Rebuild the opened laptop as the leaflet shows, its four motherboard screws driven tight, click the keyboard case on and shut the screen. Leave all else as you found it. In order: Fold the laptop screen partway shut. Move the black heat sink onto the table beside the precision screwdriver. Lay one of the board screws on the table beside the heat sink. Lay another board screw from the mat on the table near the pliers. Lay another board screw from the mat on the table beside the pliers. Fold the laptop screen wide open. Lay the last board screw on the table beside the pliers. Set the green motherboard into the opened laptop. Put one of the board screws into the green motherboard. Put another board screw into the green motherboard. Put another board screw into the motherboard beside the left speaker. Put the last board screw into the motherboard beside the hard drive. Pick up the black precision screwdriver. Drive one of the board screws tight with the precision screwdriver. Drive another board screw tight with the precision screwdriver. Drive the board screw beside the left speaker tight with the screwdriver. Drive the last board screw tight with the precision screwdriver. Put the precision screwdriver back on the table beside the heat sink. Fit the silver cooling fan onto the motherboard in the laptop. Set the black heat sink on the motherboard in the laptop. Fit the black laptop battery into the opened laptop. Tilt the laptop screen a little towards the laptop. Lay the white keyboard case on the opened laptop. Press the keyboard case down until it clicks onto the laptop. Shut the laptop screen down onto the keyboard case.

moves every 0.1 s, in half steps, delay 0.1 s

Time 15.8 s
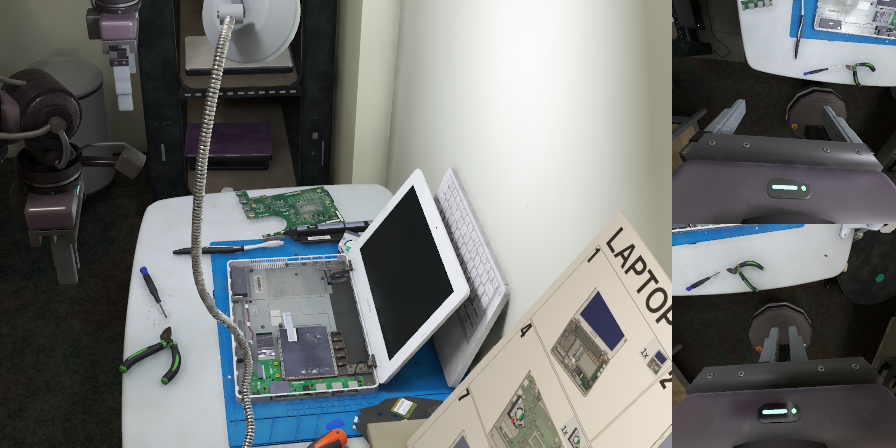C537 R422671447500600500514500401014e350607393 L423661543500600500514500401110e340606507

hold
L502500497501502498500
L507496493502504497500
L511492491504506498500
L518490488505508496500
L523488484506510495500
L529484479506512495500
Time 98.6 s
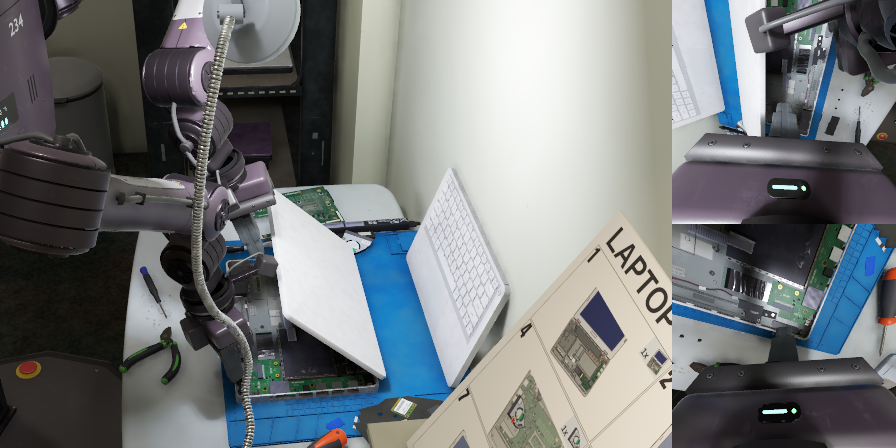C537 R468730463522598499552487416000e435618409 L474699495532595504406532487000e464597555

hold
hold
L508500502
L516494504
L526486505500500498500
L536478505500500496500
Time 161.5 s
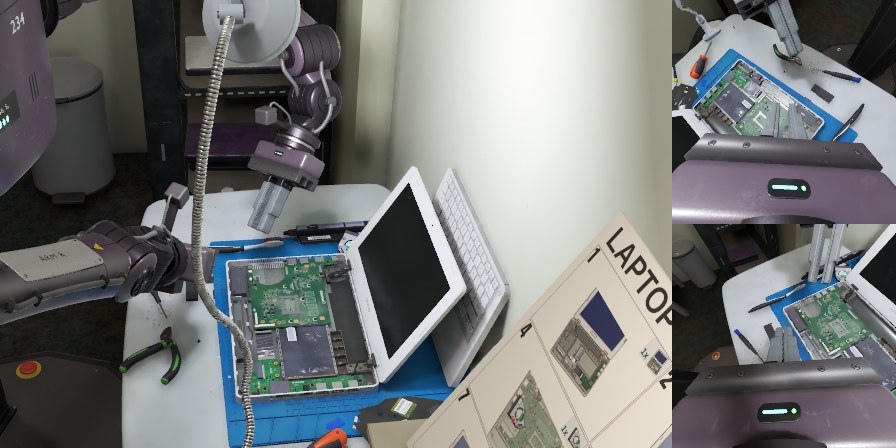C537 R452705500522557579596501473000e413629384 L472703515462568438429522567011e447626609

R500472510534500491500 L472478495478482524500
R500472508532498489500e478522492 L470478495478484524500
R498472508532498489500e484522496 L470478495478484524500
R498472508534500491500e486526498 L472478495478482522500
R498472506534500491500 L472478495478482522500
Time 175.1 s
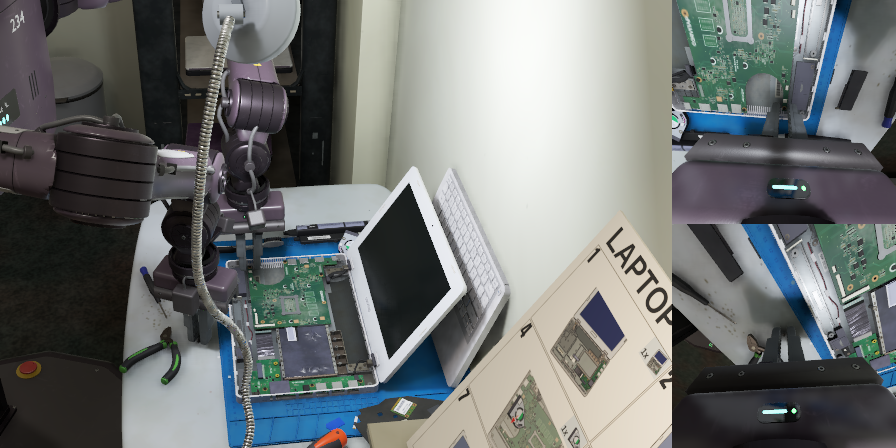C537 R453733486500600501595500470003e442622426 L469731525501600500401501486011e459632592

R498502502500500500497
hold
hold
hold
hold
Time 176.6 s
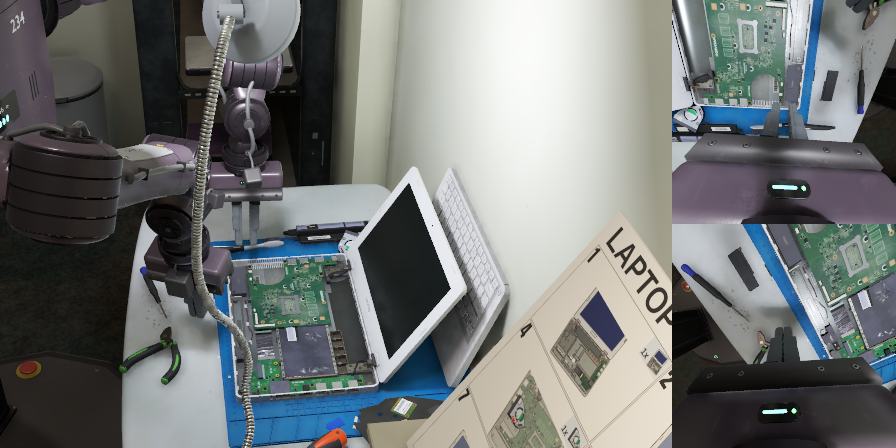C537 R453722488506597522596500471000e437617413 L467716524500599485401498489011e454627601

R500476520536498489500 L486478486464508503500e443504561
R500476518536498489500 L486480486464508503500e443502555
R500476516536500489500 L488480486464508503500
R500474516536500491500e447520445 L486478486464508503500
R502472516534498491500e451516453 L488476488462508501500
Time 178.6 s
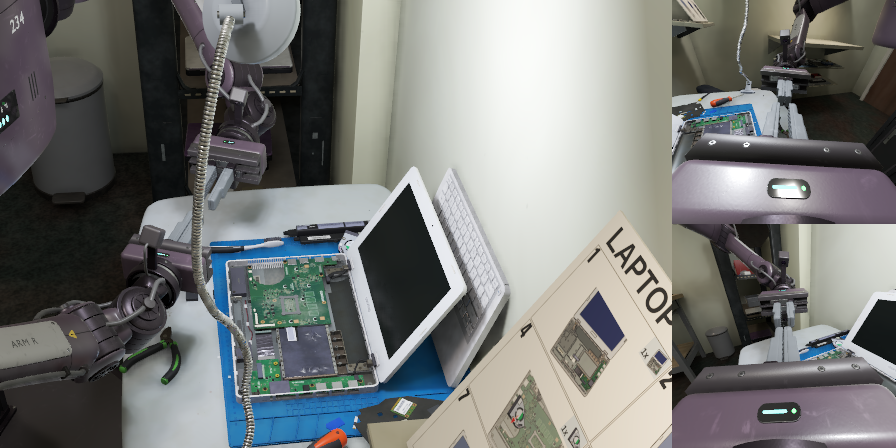C537 R452689503525495597597500475000e402647382 L453688509475511404403500525011e425632624

R500496504506500498500 L494502484496500500500
L496504490
L500504498500500500500
hold
hold
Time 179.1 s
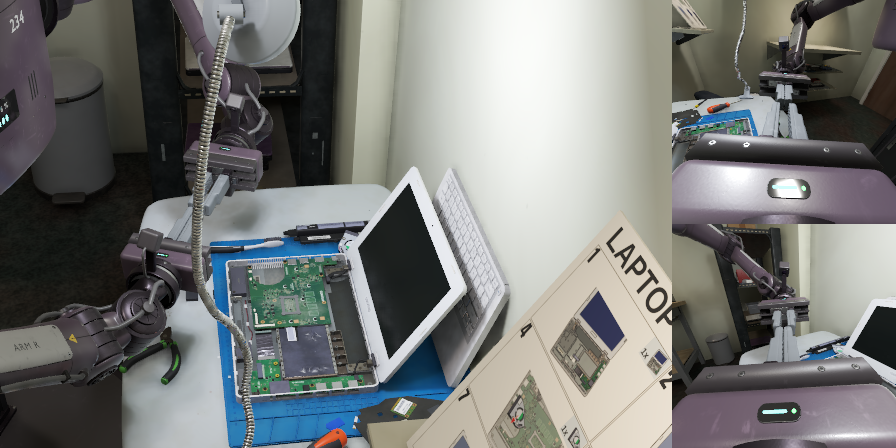C537 R452688503525491596597500475000e403649383 L452688505475509404403501525011e428634622

hold
L498502498
L496502494
L496502490
L496502492
L498504494
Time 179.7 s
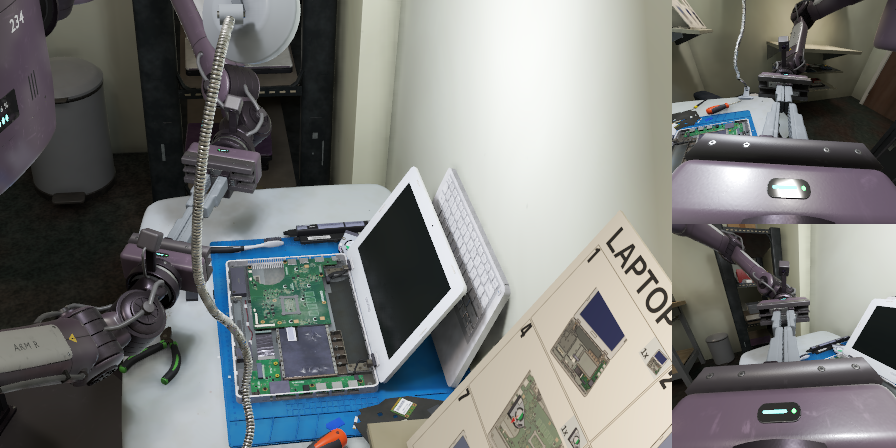C537 R452688503525491596597500475000e403649383 L452688503475509404403501525011e428634622

hold
R500502502 L500502500
L500502500500500500497
hold
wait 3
L500502500500500500497
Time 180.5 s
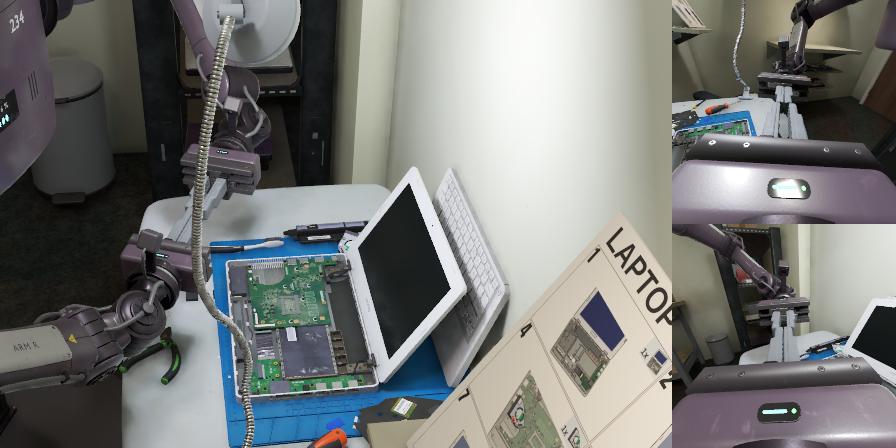C537 R452688503525491596597500475000e402649383 L452688503475509404403501525007e429634622

hold
hold
hold
hold
R500502504500500500513
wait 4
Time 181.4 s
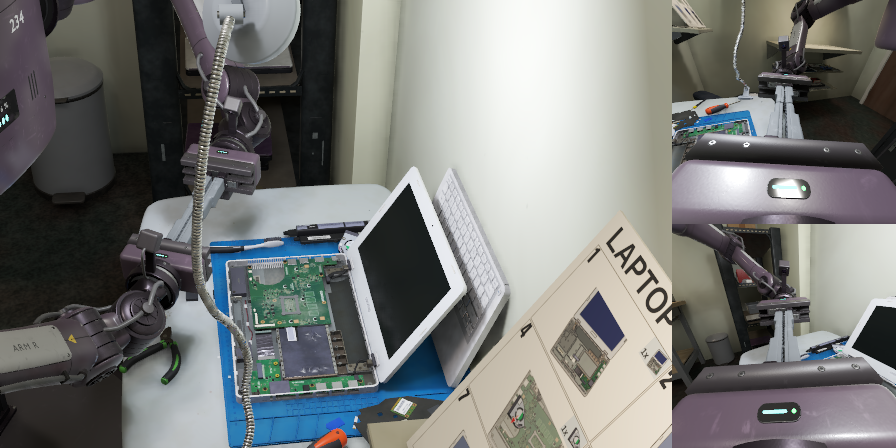C537 R452688503525491596597500475013e402649383 L452688503475509404403500525003e429634622

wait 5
R500502500 L500502504
R498502496 L502502508
R496504488498500500500 L504502512
R494506480496502502500 L508504518504500500500
R497508472492504506500 L514508516510498500500
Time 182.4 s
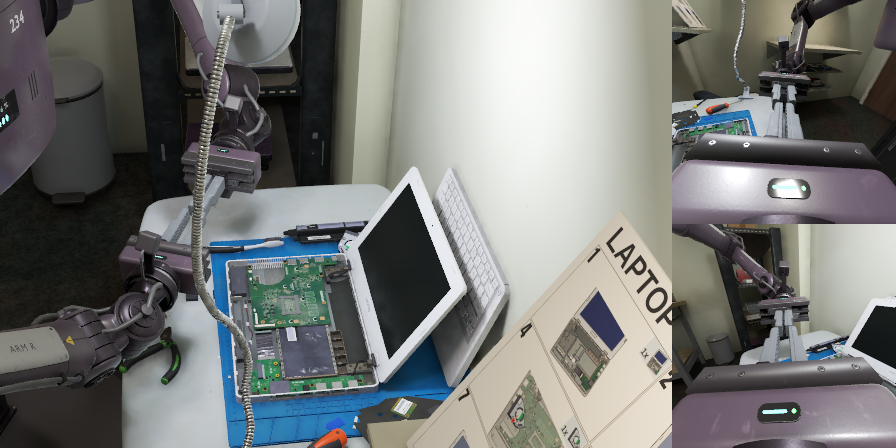C537 R451688501525492596597500475014e400647381 L452688505475509404403500525003e427633623

R497510468486504510500 L518514508518496498500
R497512466480506514500 L520520500524494498500
R497512466476508516500 L522524490530494497500
R497512466472508515500 L522526484532494497500
R499514464470508517500 L524528486534492499500
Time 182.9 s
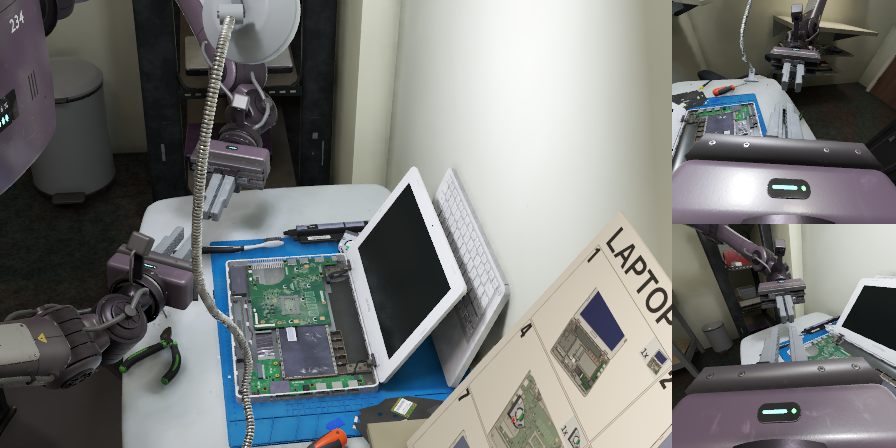C537 R450691491531512594595505468014e390637375 L457693505480530407402497520003e429632622

R499514464472508519500 L524528486534492497500
R499512464472508517500e468462489 L524526486536492497500e536492479
R499512464472508517500 L522526486536492499500e541488475
R499514464472508519500 L524526488534492497500e547488469
R497514464470508519500 L524526488534492497500e547492465
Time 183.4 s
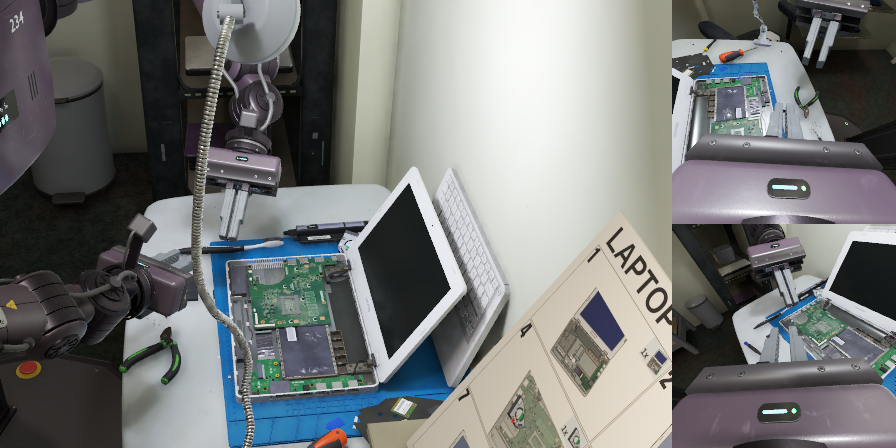C537 R450693481534540585591510459014e383629372 L463699501486557419401493512003e436630618

R497512462470508517500 L524526488534492499500e549492459
R497510462472508517500 L522526488534494499500
R497512462472508517500 L524524488534494497500
R497512462470508517500 L522524488534492497500
R495510462470510517500 L522524490534492497500
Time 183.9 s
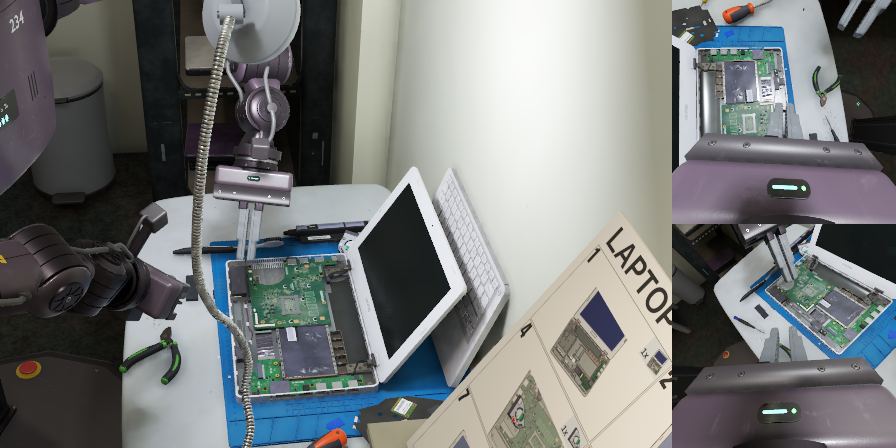C537 R449696470531567568585513449014e380624372 L470706497492581441400493503003e450628606

R495510462472510517500 L522522490534492497500
R495510462472508519500 L522520490534492497500
R495510460470508519500 L522522490534494497500
R493508460470508517500 L524522490534494497500
R493508460472508517500e540468515 L520522492534492499500e528478401
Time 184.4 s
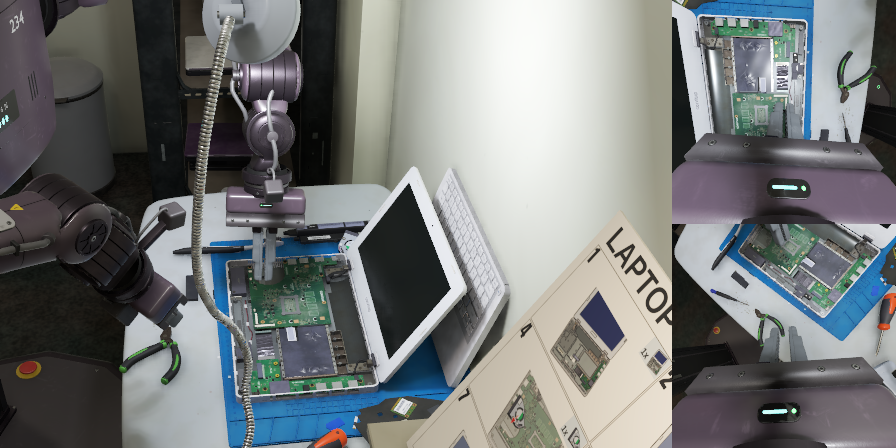C537 R448699459522587543578511438014e388619373 L477711494498595470400496494003e464625585

R493508460472510517500 L518522492532492499500
R493506460470510517500 L516526494526494497500
R493506462470508519500 L512532496520496496500
R493508464474508517500 L506538498512498498500
R493514470478506514500 L502540500
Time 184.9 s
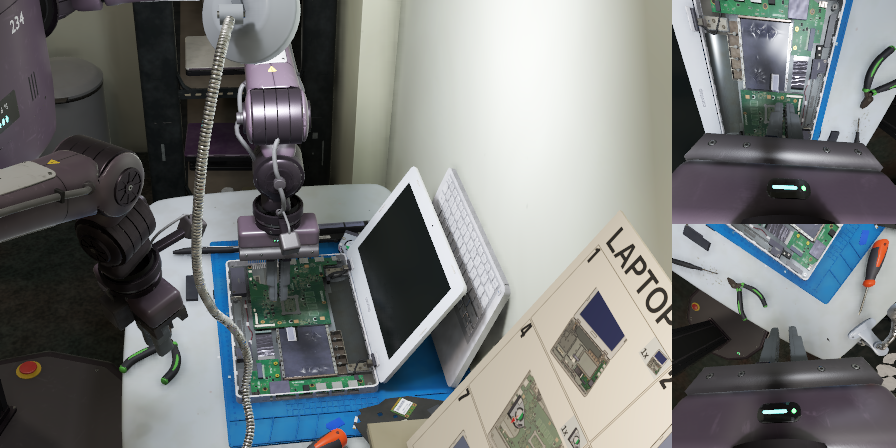C537 R446700447509598515571504430014e401611379 L482718492500600498401500487003e469623562

R492520476482504512500 L500534502500500500500
R494524486486504508500 L500524502
R496524494 L498514500
R498520498
R500514500500500500500
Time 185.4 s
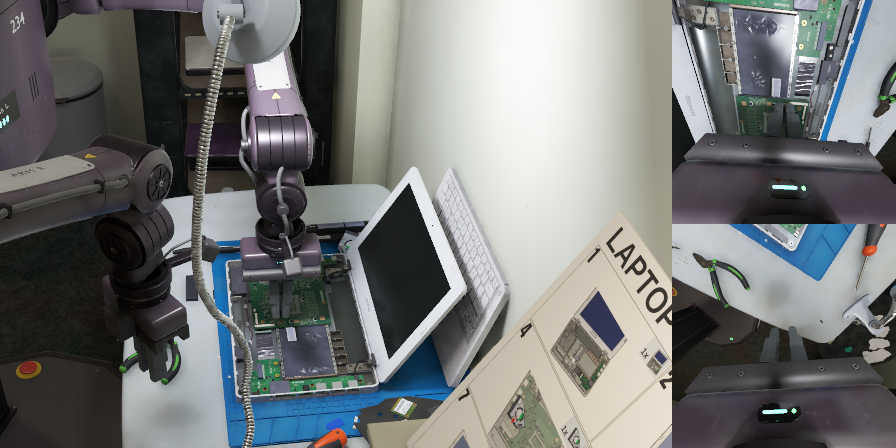C537 R445706440500600500568500426014e409611383 L482726492500600500401500487003e469627558

R500506502 L500500502
hold
hold
hold
L498506500
L498512502
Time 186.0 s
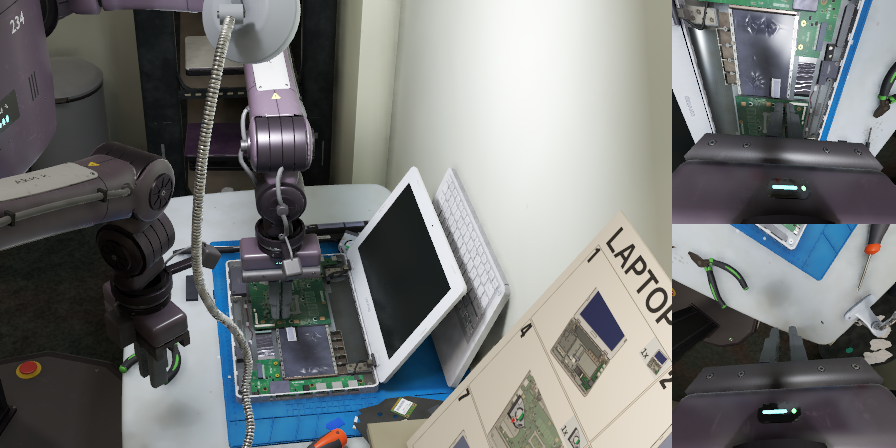C537 R445707440500600500568500426014e409611383 L482726492500600499401500487003e469627558

L498516502
L500518502
L500516502
L498510502
L498508502
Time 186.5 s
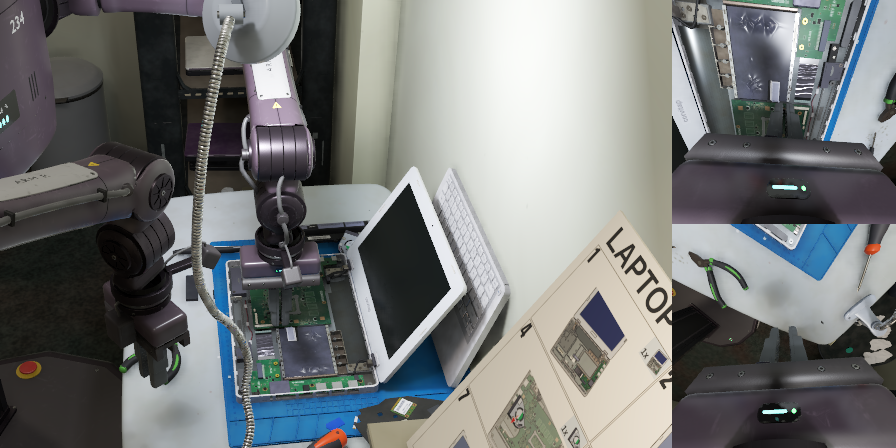C537 R445707440500600500568500426014e409611383 L482730492500600499401500487003e469629558

hold
L500506502
hold
L500508502
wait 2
L500504502
L500500502
L500498504
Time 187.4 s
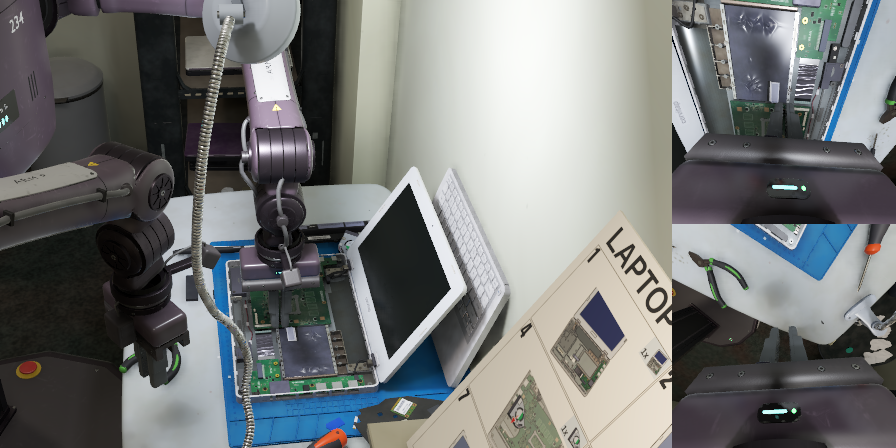C537 R445707440500600500568500426014e409611383 L482730492500600500401500487003e469630557

hold
hold
L498502502
L498506502
L498508502
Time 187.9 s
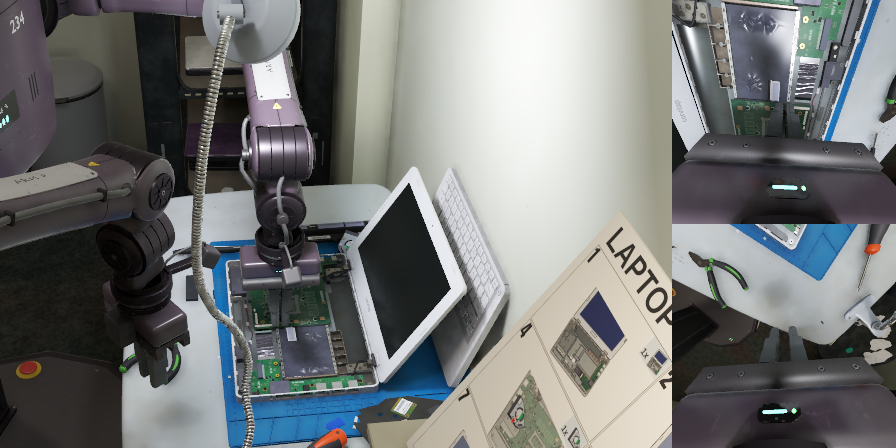C537 R445707440500600500568500426014e409611383 L482730492500600499401500487003e469629558

hold
L500506502
hold
hold
L500504502
L500502502
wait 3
L500504502
hold
L500506502
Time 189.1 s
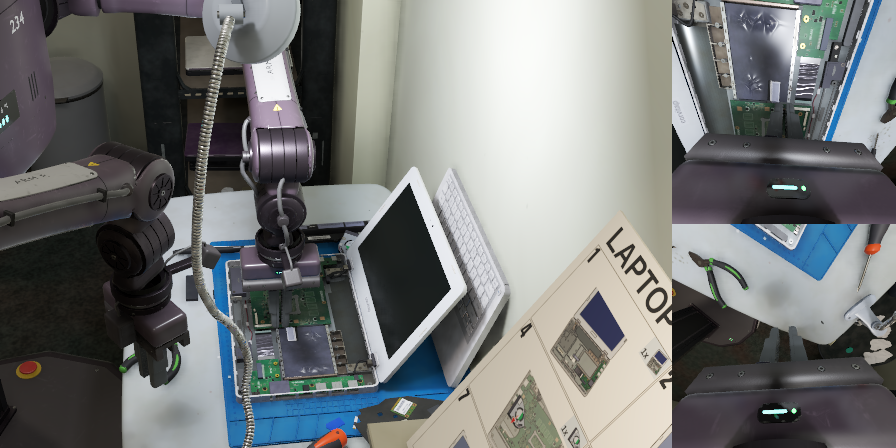C537 R445707440500600500568500426014e409611383 L482730492500600499401500487003e469630558

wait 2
L500504502
hold
L500502502500500502500
L500502502498500504500
L500502502496500504500
L500502502496500504500
L500502502498500504500
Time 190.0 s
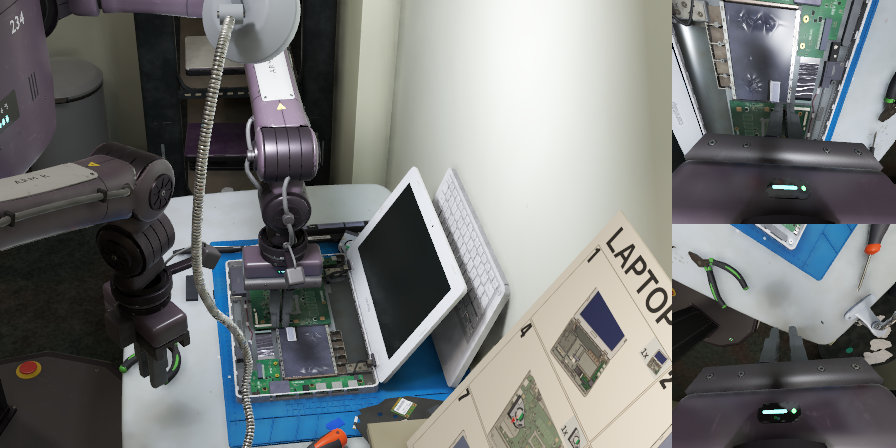C537 R445707440500600500568500426014e409611383 L482731492497600497401497487003e469630559

L500504502
hold
L500506502
hold
hold
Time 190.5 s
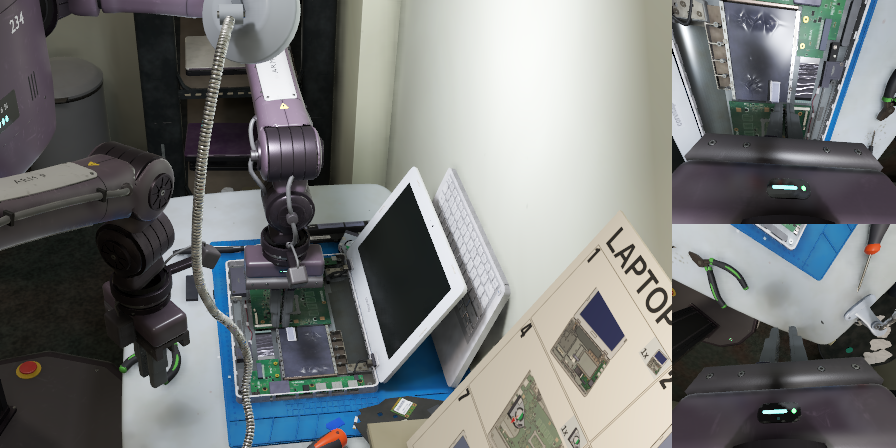C537 R445707440500600500568500426014e409611383 L482731492496600497401495487003e469630559

L500504502
L498502500500500500510
L498502500500500500508
hold
hold
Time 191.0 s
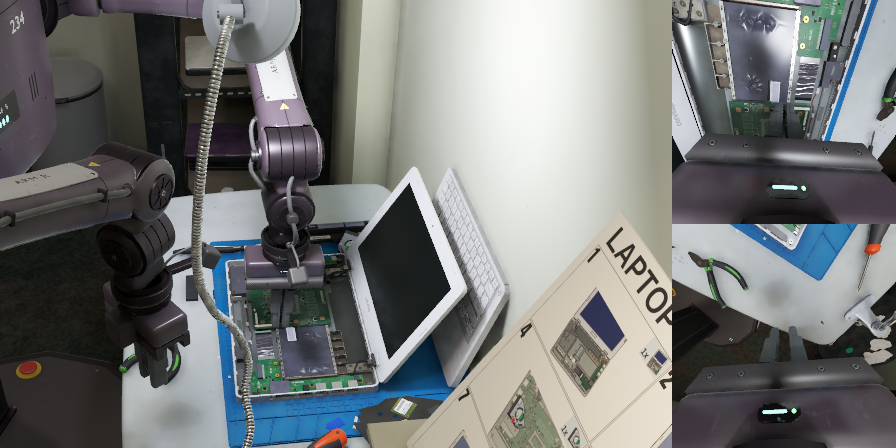C537 R445707440500600500568500426014e409611383 L482731492495600497401495486003e469631559

hold
hold
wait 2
R498504508500496500512 L498496502
R496506516500492500500 L500490502e502482494
R493506528498488500500 L500478502e502478498
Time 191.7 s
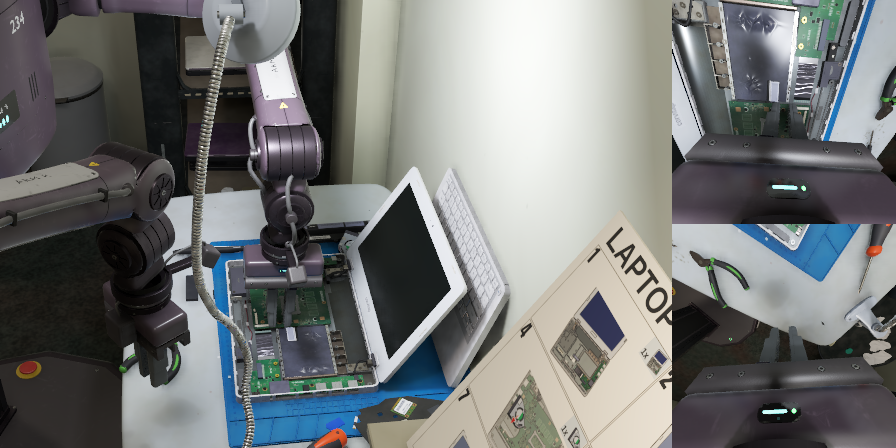C537 R445708442500600501570500428014e410611384 L482729492495600497401495487011e469629559

R493510540498482500500e530492521 L500468504500500500518
R491514552500474500500e537494529 L502462510500498500500
R489516562500470500500 L504460516500496498500
R487516568500468500500 L505464530500494498500
R487518570500466500500 L509468548502490500500
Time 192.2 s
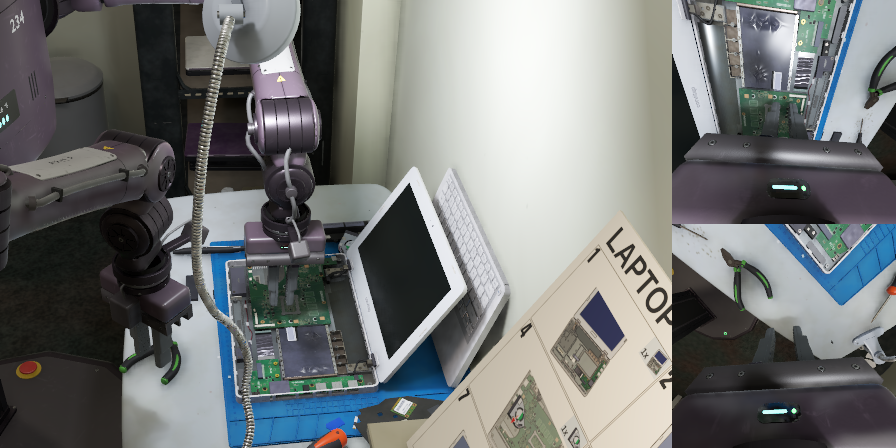C537 R442711454500600500583500445026e420611391 L483720494496600497401496485020e469624562

R489518570500466500500 L517468566502486498500e491468552
R489518570500466500500e543504551 L520470580502484498500e487458562
R487518570500466500500e541502557 L520470590502482498500e483466568
R487518568500466500500 L522470592502480498500e475474576
R487518570500464500500 L522472592502480498500e471480573
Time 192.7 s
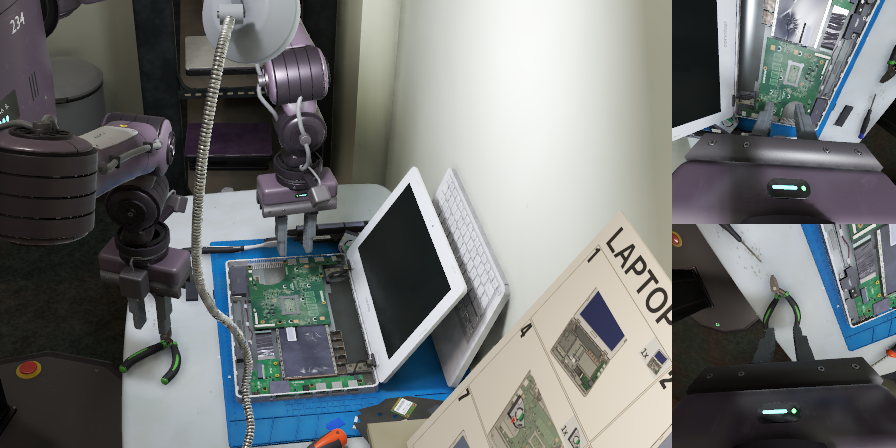C537 R439715473500600500597500475026e433613407 L488711515498600498405498470029e465616578

R487518570500466498500 L520474588502482498500e469474563
R487518568502466500500 L519478574502484498500e473472545
R487518568500466500500 L515480558502486498500e477478534
R489518568500466500500 L509488542
R487518570500466500500 L505494526500496500500
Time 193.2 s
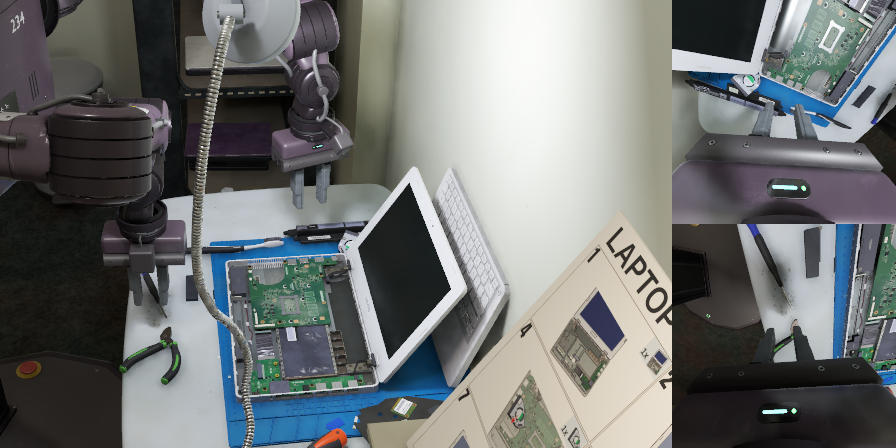C537 R435720494500600500599500512026e443617431 L493704536500600500411500455029e456610596

R487518568500466500500 L502498512500496500500
R489516564500468500500
R491514554500474500500
R491512542502478498500
R493510528502486498500 L500502502
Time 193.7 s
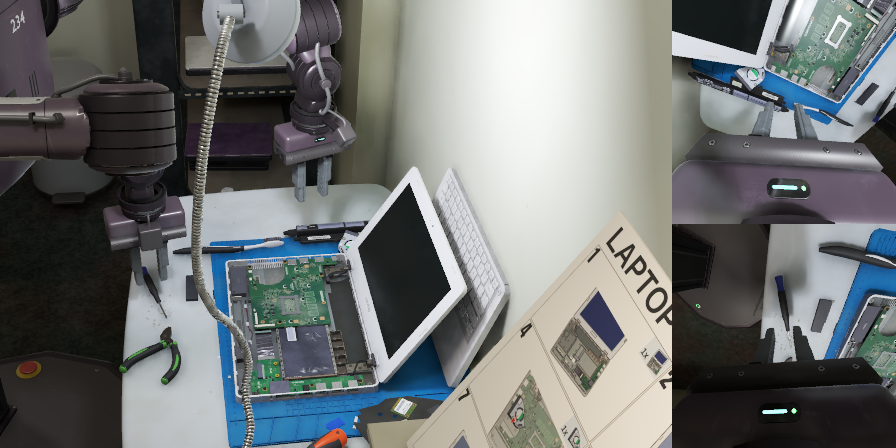C537 R431724510500600500592500539026e445621447 L493703538500600500411500454029e456610596

R496506518500492500500
R498504510
hold
R500502502
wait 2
R500508502
R500516502
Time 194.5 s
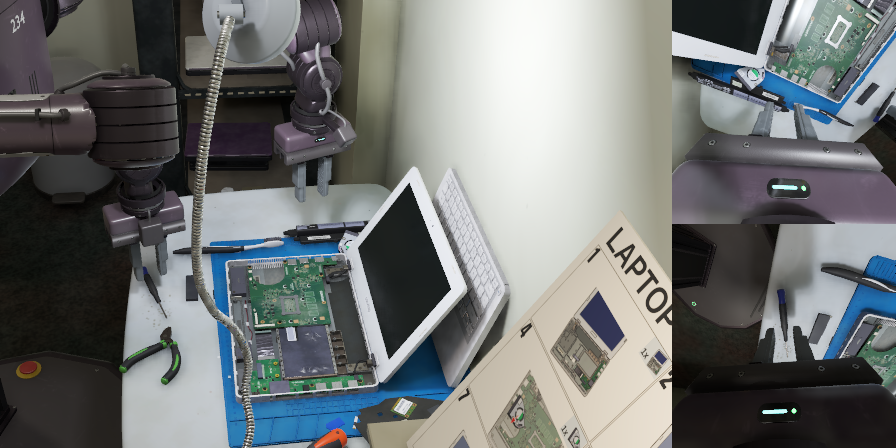C537 R431725512500600500590500543026e445622450 L493703538500600500411500454029e456610596

R500526502
R500532502500498500500
R500532502
R500526502
R500518500e500518492
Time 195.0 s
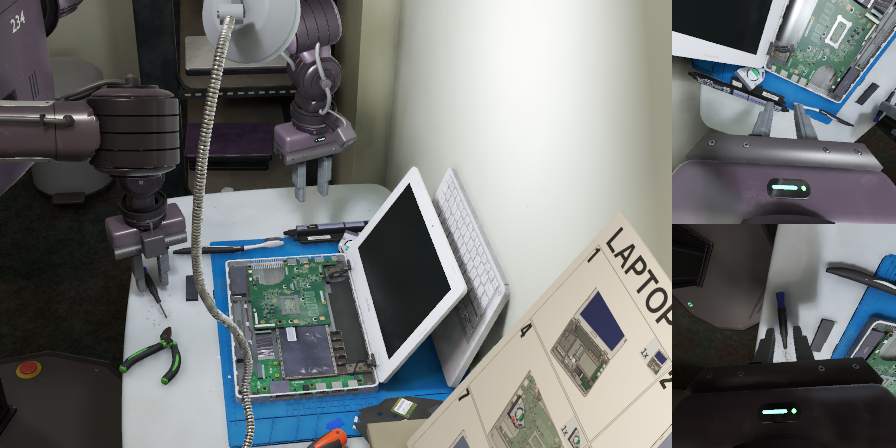C537 R431731512500600500590500543026e445625451 L493703538500600500411500454029e456610596

R500510502e500520488
Re500510492
hold
hold
hold
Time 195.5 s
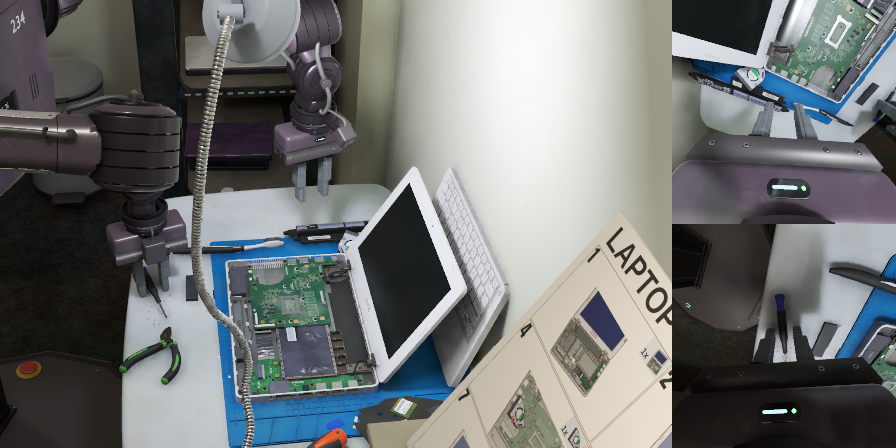C537 R431734512500600500590500543026e445629450 L493703538500600500411500454029e456610596

R500502500500500500494
hold
hold
hold
hold
R498502502500500500494
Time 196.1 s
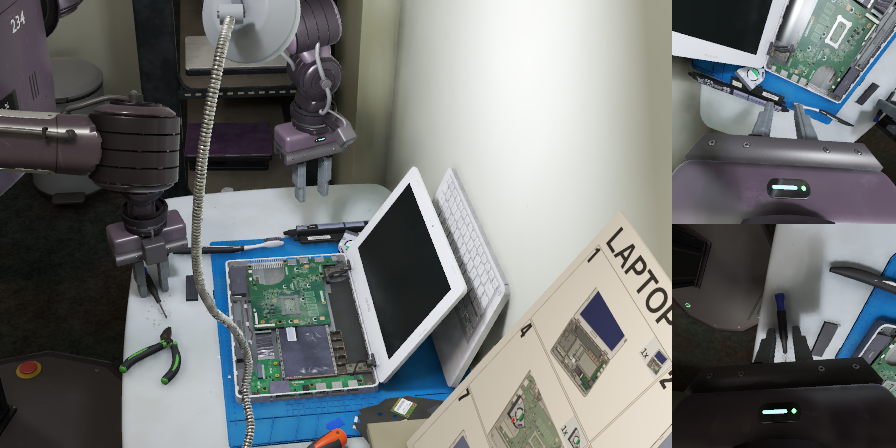C537 R431734512500600501590500543019e445629450 L493703538500600500411500454029e456610596

hold
R500502502500500500495
hold
hold
hold
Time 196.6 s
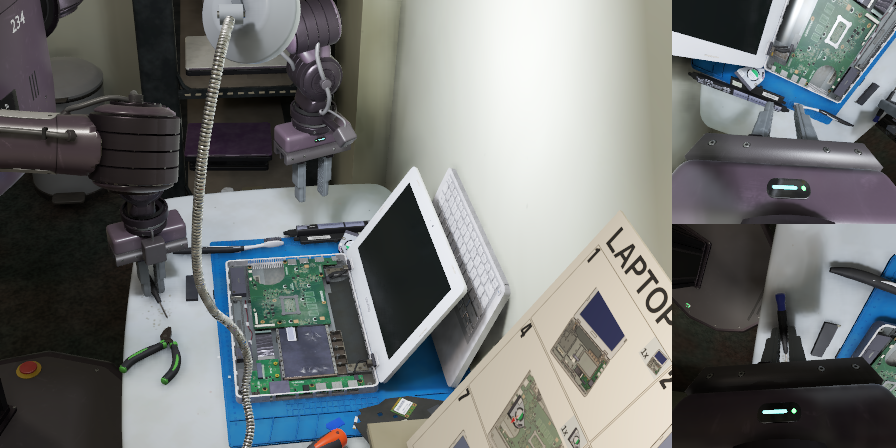C537 R431734512500600501590500543011e445629450 L493703538500600500411500454029e456610596

R498502502498500500497
R498502502498500500497
R500502500500500500497
R500502500500500500497
R500502502500500500497
R500498502500500500497 L498500500
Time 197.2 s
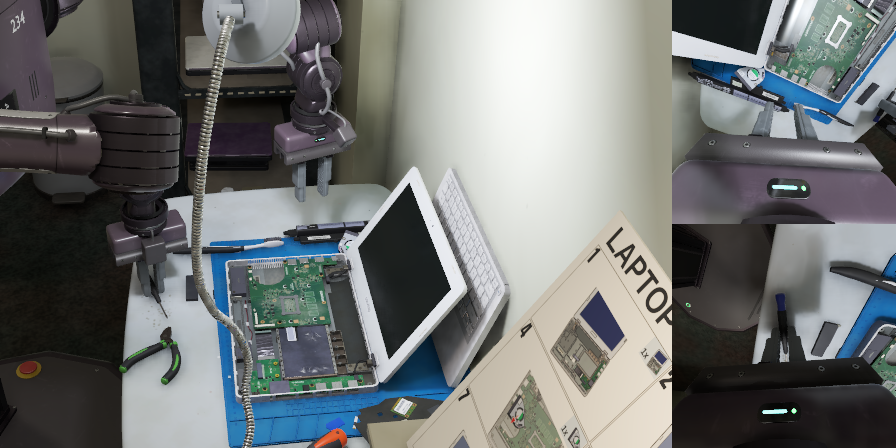C537 R431734512500600500590500543010e445629450 L493703538500600500411500454029e456610596

R500492502500500500497 L492498496496496502500
R500480500500502500497 L484492488492492506500
R500468500502502500497 L476488482490486512500
R504460500506504500497 L466484475486482516500
R510460496510510500497 L461480469482480518500
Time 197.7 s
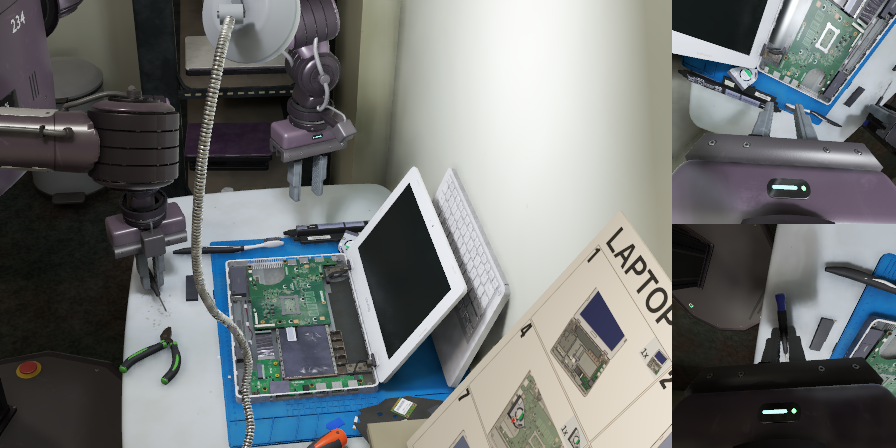C537 R431728512500600502591499542010e445625446 L489701534494600493416492447029e455611599

R514464492514516500497 L459480465482478518500
R520470490520520498497 L459478465482476518500
R524476490526522499497 L459478465480476520500
R524478488528522501497 L461478465480478520500e484506522
R524478488526524501497 L461476465482478518500
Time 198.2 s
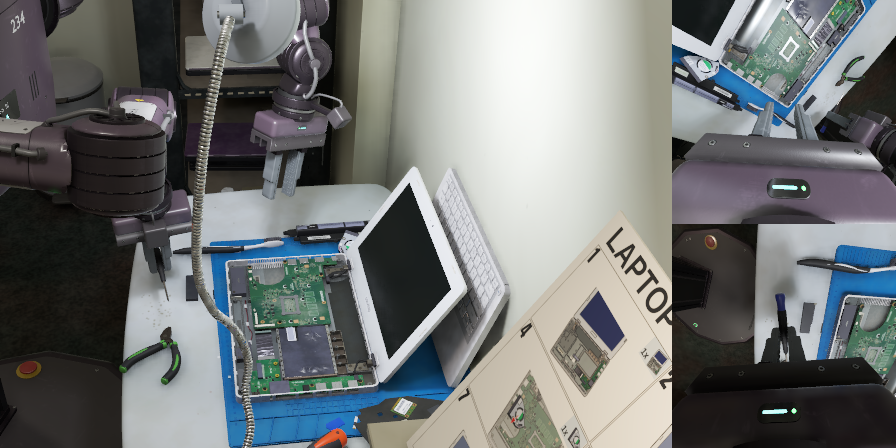C537 R436719510502598518596493527010e443624430 L479695525483595475430470435029e451614603

R524478488526524499497 L459476465482478518500
R526478489526524499500 L459476467480476520500
R526476487526524501497e458506423 L461476465480476520500
R526476487528524501497e452506423 L465478467482478518500
R526476487528524499497 L469480471484482514500
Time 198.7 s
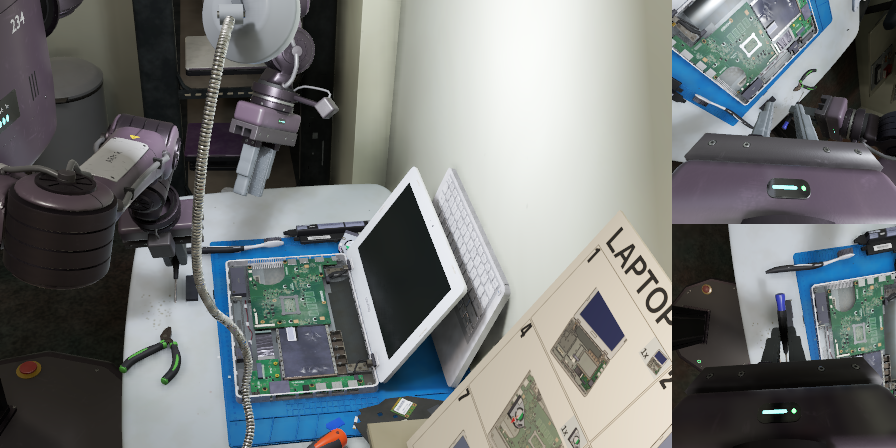C537 R443712506508591541599490502010e434627407 L468688514475585453453447429029e446617610

R526476487526524499497 L474484479488486512500
R526476487526524501497 L484490488492490508500
R528474487528524501497 L492496494494494504500
R528476487528522499497 L496500498
R526476487524522498497
